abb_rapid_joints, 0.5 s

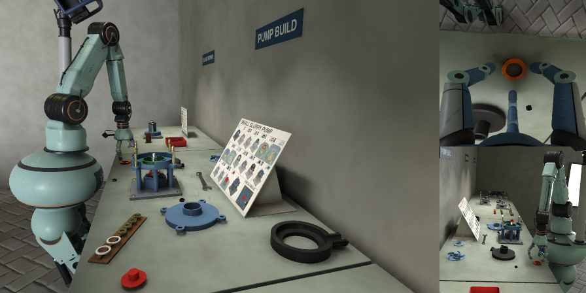R joints -50 24 142 -19 11 4, 185 235 893, 0 0 -100, 44 90 0, 67, tips 0 -41 147, 36 21 147, -36 21 147. Torso joints 312. Base. Camera 283 -1247 1258, 27 94 -22, 96 -27 1
MoveAbsJ [-49.8,23.9,142.2,-18.7,11.1,4.3], vmax, fine, tool0;
g_MoveTo 66.8;
Set_thumb [0.0,-41.4,146.8];
Set_index [35.7,20.7,146.6];
Set_middle [-35.9,20.7,146.6];
Set_torso [312.0];
Set_base [0.0,0.0,0.0];

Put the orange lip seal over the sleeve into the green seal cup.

MoveAbsJ [-50.2,29.1,141.4,-33.7,7.3,19.7], vmax, fine, tool0;
g_MoveTo 66.9;
Set_thumb [0.0,-41.5,147.1];
Set_index [36.1,20.9,146.7];
Set_middle [-36.0,21.2,146.8];
Set_base [-0.1,-0.2,0.0];
